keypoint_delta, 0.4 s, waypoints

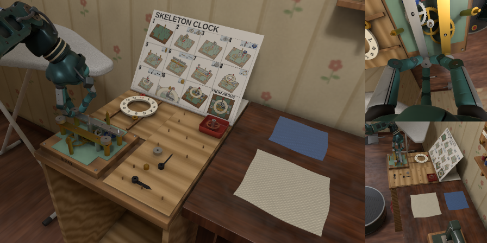R -253 424 615, 0 100 4, -95 2 -32, 19, tips 0 -17 152, 15 9 152, -16 9 152. Base. Camera 1263, 5 58 81, 100 -9 0

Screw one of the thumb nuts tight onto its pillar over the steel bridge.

R500499500482501475516499526t500510495i488493494m514492493 B500500500
